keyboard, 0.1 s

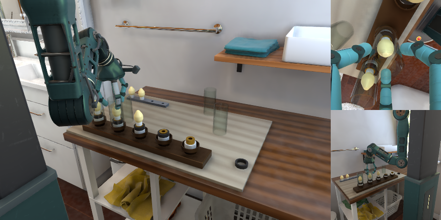R -199 373 838, 1 100 0, -57 0 -82, 50, tips 0 -34 152, 29 17 152, -28 16 152. Base. Camera 528, -2 44 90, 100 4 0

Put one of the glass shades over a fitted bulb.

> z7 thumb 0 -2 0 index 2 1 0 middle -2 1 0
